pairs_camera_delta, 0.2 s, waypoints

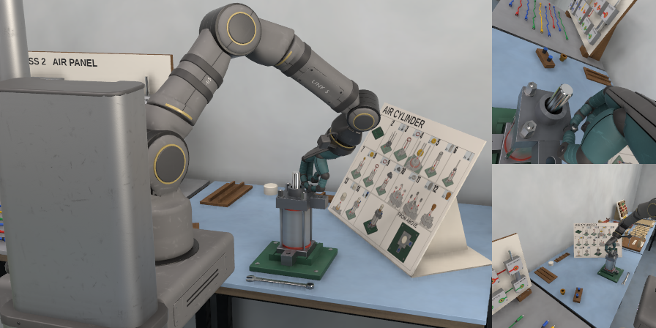R 135 57 1496, -12 98 18, -52 -22 82, 1, tips 14 28 91, 15 48 92, 6 36 63. Base. Camera 1414, -2 -96 -27

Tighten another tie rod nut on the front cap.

position x=+0 y=+0 z=+0 rotation rx=+0.2 ry=+9.3 rz=+2.7 grip=-1 thumb thumb_x=+1 thumb_y=+7 thumb_z=-5 index index_x=+2 index_y=-8 index_z=-5 middle middle_x=+0 middle_y=+0 middle_z=+0 | base forward=+0 left=+0 turn_left=+0.0
